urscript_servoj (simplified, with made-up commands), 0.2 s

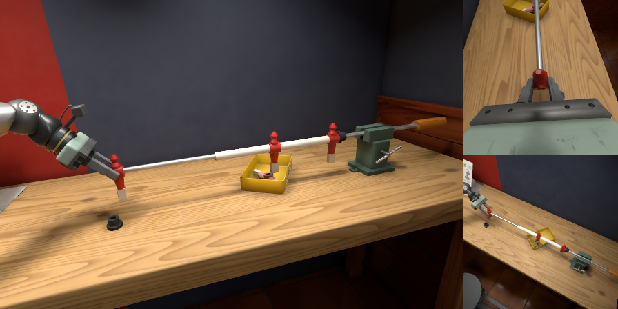R joints -55 74 -83 97 -144 -56 64, 581 -81 125, 2 -70 -72, -100 -2 0, 29. Torso joints 480. Base. Camera -100 -237 383, 92 -20 -35, -24 -97 -7
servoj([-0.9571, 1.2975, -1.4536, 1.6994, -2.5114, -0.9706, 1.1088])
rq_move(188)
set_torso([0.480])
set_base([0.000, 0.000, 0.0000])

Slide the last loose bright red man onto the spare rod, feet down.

servoj([-0.9147, 1.2878, -1.4481, 1.7104, -2.5028, -0.9323, 1.0686])
rq_move(254)
set_base([0.000, 0.000, 0.0001])
